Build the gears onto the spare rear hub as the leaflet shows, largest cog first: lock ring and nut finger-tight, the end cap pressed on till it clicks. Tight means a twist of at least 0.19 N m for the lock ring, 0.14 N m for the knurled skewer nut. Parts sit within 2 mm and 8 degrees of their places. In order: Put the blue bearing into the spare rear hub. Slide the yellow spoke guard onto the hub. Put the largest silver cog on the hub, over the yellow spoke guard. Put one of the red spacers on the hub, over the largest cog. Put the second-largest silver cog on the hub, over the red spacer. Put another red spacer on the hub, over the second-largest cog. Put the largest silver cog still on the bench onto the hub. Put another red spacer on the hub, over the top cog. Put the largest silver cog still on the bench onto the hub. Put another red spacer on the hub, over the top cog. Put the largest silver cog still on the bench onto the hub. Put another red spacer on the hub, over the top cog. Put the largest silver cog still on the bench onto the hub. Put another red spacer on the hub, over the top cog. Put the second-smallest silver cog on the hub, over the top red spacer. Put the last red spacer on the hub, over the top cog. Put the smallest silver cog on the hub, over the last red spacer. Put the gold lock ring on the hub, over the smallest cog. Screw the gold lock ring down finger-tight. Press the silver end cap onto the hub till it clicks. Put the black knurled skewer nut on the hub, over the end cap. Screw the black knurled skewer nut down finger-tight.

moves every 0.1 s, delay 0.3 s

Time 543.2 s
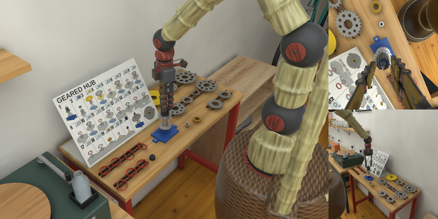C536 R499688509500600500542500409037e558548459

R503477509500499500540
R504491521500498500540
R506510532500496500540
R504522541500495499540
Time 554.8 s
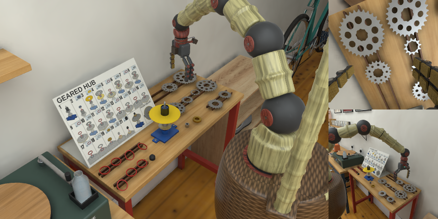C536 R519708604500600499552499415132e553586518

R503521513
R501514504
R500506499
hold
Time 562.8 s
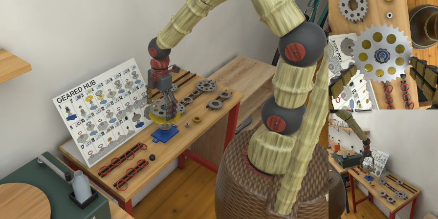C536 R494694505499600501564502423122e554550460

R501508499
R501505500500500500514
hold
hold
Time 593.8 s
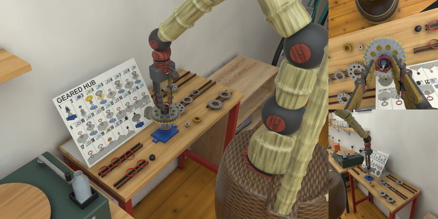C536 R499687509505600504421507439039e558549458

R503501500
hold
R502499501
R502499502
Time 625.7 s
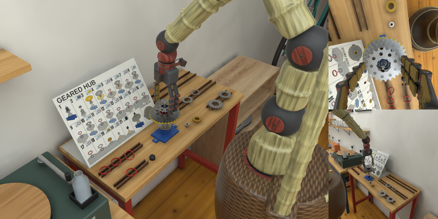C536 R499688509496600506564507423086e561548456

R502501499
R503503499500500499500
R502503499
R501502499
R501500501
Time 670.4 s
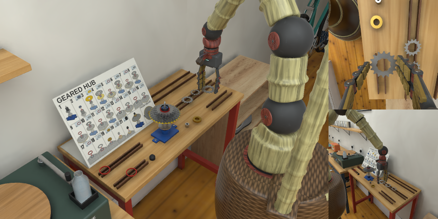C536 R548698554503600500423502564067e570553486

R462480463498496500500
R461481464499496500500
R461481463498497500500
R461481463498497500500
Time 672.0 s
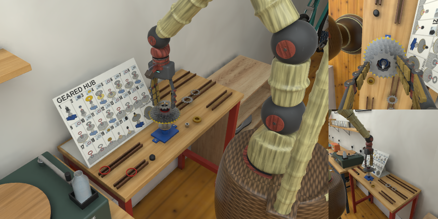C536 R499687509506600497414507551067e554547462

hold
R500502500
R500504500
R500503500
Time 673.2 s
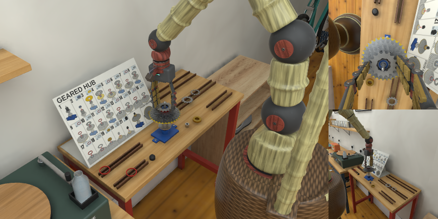C536 R499689509506600498414506551067e553547463

hold
hold
R500500499
R501502499501500501500
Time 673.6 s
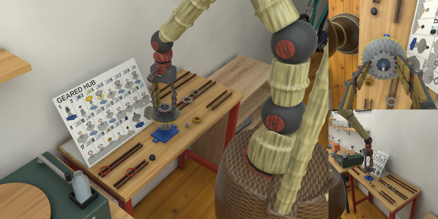C536 R499690509503600500414502551067e554546462

R501502499501500502500
R501502500501500502514
R501501500500500501511
hold
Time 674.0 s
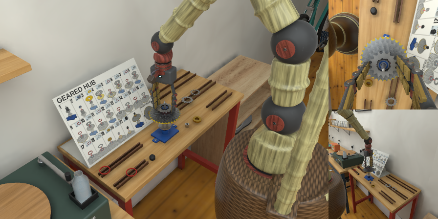C536 R499691509502600500414502551067e554547462

hold
hold
hold
R501496499
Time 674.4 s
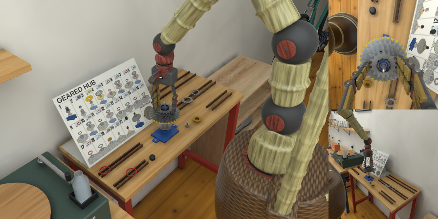C536 R499691509501600501414500551070e554547462

R501489499
R500481499
R500471498
R498467494500500500472
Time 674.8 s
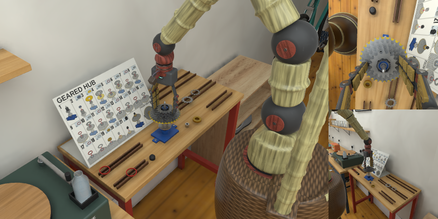C536 R499691509501600501414500551078e554547462

R493479485
R488496475
R481511466
R478519459
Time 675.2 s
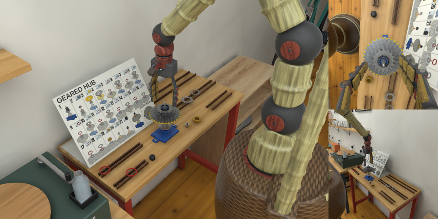C536 R498681508500600501414500551078e560543457

R478523456
R478523455499499501500
R478523456
R478523456
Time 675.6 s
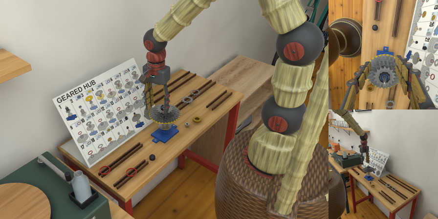C536 R491684494501600501414500551056e556544454

R478523456
R478523457
R478523457
R479524458
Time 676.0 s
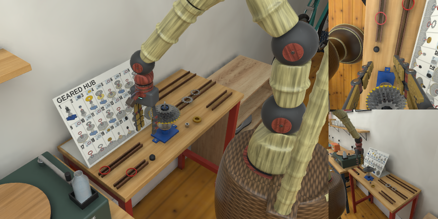C536 R481694475501600501414500550050e546548450

R483526466
R489528476
R494524488
R499517496
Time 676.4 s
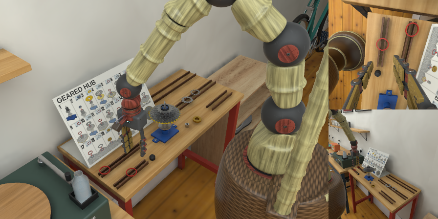C536 R470705457501600501414500550050e534554444

R501507500
hold
hold
hold
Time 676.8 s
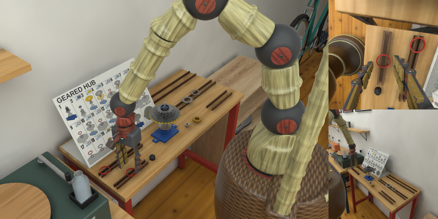C536 R467715450501600501414500550050e526560442

hold
hold
R502499501
R502499502
hold
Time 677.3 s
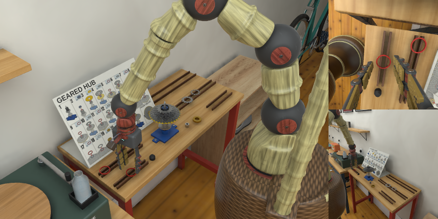C536 R467716450500600501414500550050e525560442

hold
hold
R501505500
R502511501
R502512501
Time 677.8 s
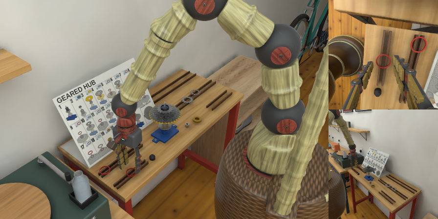C536 R467716451500600500414500550050e525560442

R501509501
R501504500
hold
R501498500
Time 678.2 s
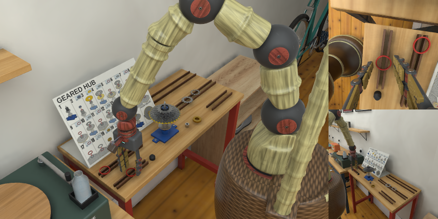C536 R467720451500600500414500550050e523563443

R502498500500500500479
hold
hold
R501499501
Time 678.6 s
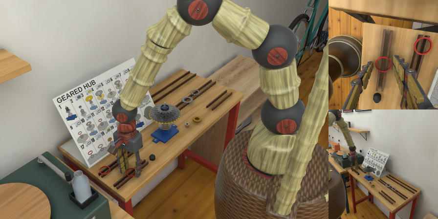C536 R467722450500600500414500550050e522564443

hold
hold
hold
hold
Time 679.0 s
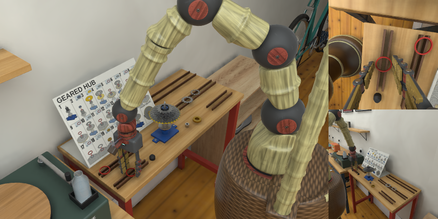C536 R467722450501600501414500550040e522564443

R501497500
R501490500
R502481502
R506470509
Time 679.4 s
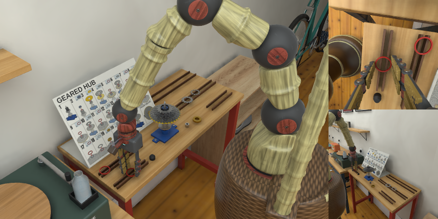C536 R467722451500600500414500550039e522564443

R510463517
R515463528499500499500
R520467536
R522469540499500498500
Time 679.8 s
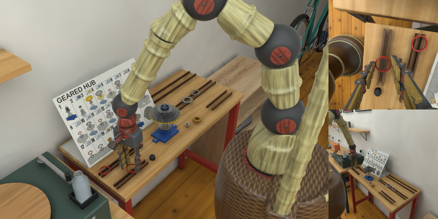C536 R468715452500600501414500550039e527559443

R523470541
R522469541500500498500
R522470541
R523470541500500498500
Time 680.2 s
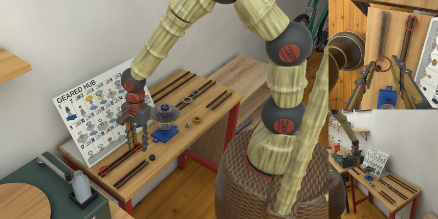C536 R475700466501600499414501550039e540551448

R523470541500500498500
R523471542500500498500
R523473542500500498500
R523479540
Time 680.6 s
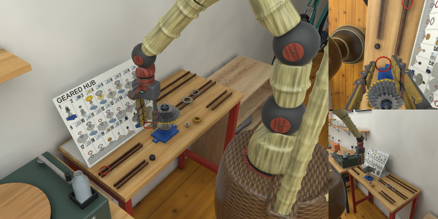C536 R485688483502600498414503550039e551546452

R520485536501500498500
R515495528501500498500
R510505519
R506517510
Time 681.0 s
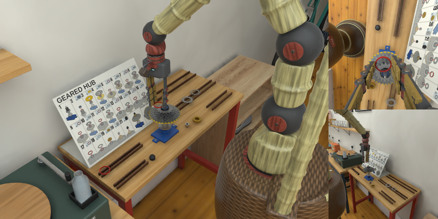C536 R494677500503600497414505550039e558543455

R503524504
R502522500
R502515499
R501507499
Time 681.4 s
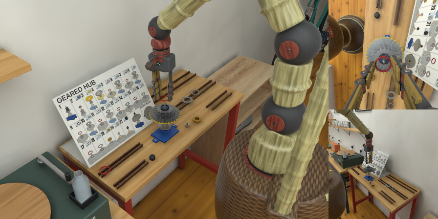C536 R499679509505600497414506550039e557544459

R501501500500500500500
hold
hold
hold
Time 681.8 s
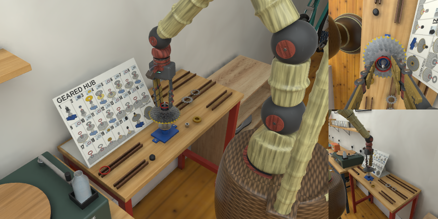C536 R499687510505600497414506550039e554546462

hold
R501498499
R501498498
hold
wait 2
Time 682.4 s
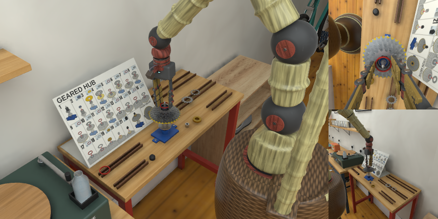C536 R499687510506600497414506550039e554547462

R500501501
R500503501500500499500
R500503500
R500502499
R502501498
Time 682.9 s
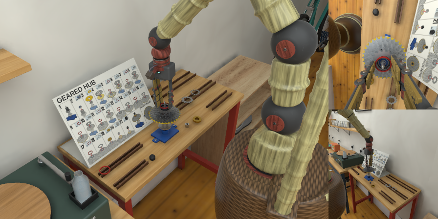C536 R499687510506600497414506550039e554547462

R503500498
R503499499
R503499500
R502500500501500502500
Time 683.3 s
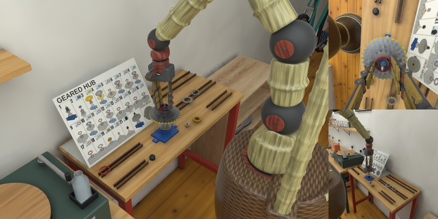C536 R499689509506600497414507550039e553547463

R502500499502500503500
hold
hold
R501499499500500500500
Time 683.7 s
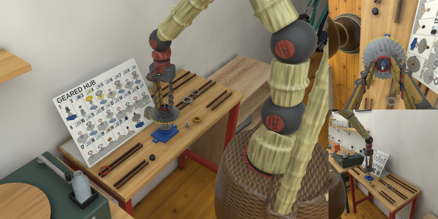C536 R499689509504600498414505550039e553547463

hold
hold
R501499500
R501500500500500501500
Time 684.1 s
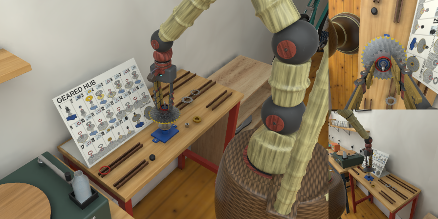C536 R499689509503600499414503551039e554547462

R501501499501500502500
R501500499501500502514
R501499499500500501511
R501499500500500500500
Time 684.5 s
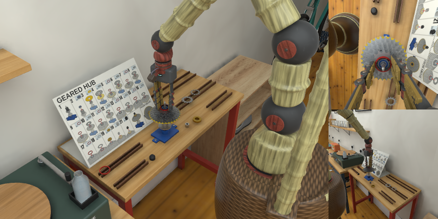C536 R499690509502600499414502551039e554547462

hold
hold
hold
R501497499
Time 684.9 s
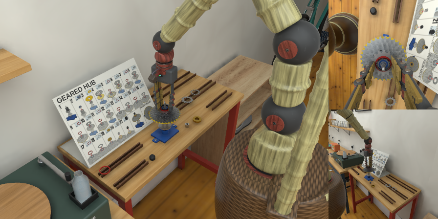C536 R499690509501600500414501551044e555547462

R501490499
R501482500
R502473503
R505471507500500500520
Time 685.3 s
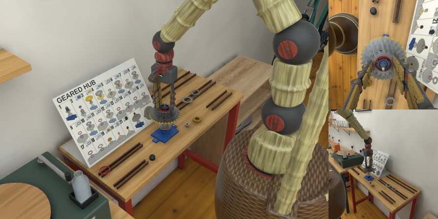C536 R499689509501600500414501551050e555547461

R509484517500499500500
R514501527500498500500
R517514536499498500500
R520520542500497500500
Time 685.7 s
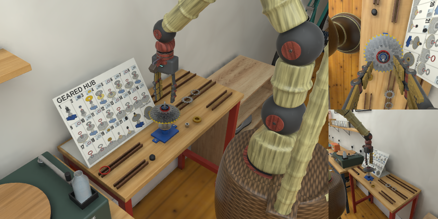C536 R500679512500600501414500550050e560543458

R522523543501497500500
R522523543501497500500
R522522542501497500500
R521523542501497500500
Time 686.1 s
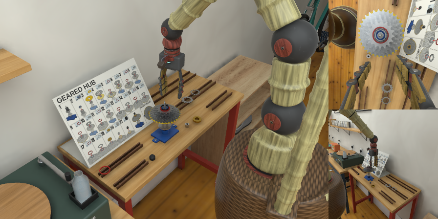C536 R507686528500600499412501547065e558546467

R521523542501497500500
R521523542502497500500
R521523542502497500500
R521523540
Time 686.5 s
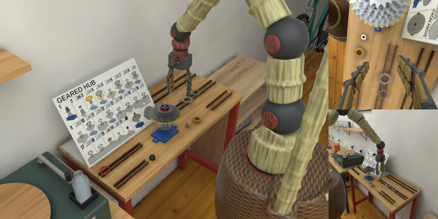C536 R516696546500600499410501543070e557554481

R517526532501498500500
R511527522
R506523511
R502515503502499500500
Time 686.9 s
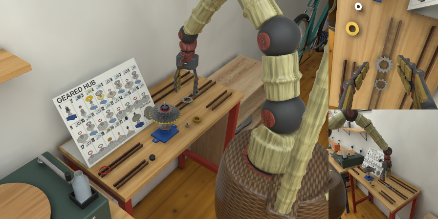C536 R525707564500600499408500540070e557563496

R500506499
hold
hold
hold
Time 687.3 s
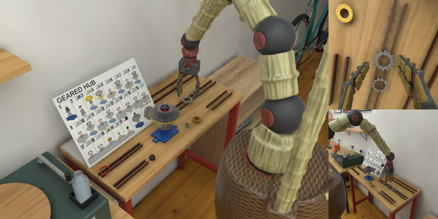C536 R527717569500600500408500538070e557570504

R500505499
R500511499
R501512499
R501509499
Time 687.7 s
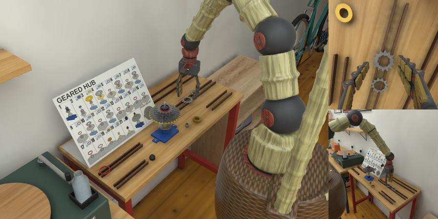C536 R527717569500600500408500538070e556570504

hold
R500500498
hold
R500498499500500500477
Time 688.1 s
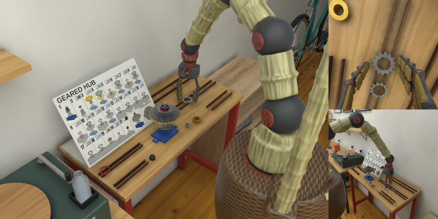C536 R527722569500600500408500538070e555573506

R501498499
hold
hold
hold
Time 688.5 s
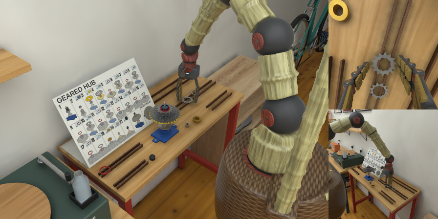C536 R527722569500600500408500538070e555574506

hold
hold
hold
hold
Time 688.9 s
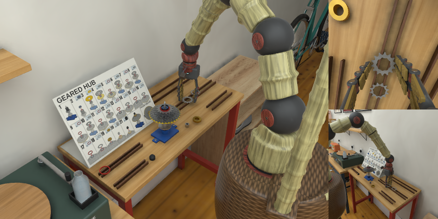C536 R527722569500600500408500538060e555574506

hold
R500497499
R500491499
R500482498
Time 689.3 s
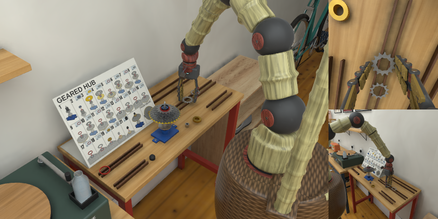C536 R527722569500600500408500538059e555574506

R497471492500501500500
R494463484
R488463473500502499500
R484467464499503498500
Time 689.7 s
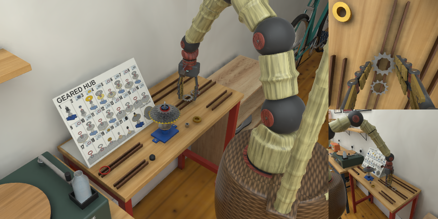C536 R527717569500600500408500538059e556572505

R482470460
R482470461498502499500
R482470460498503499500
R482469460498503499500
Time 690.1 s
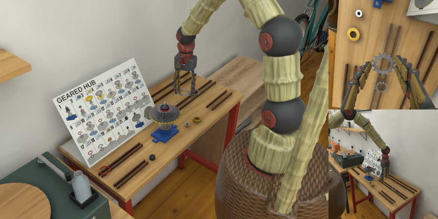C536 R521703556502600501409501541059e556561493

R482469460498503499500
R482470459498503499500
R481472459499503499500
R481473459499503499500
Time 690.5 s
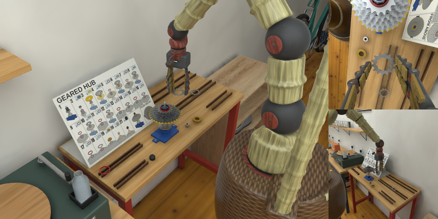C536 R513690540503600499411503545059e557552479

R482476460498502499500
R484481463498502499500
R487488471498502499500
R490494479
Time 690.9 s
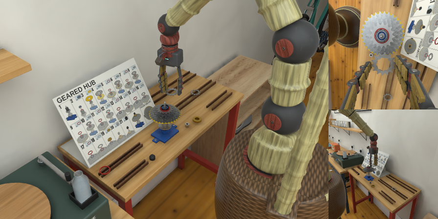C536 R505679522505600499413505549059e559546465

R494503486499501500500
R497510491
R499518495
R500523498
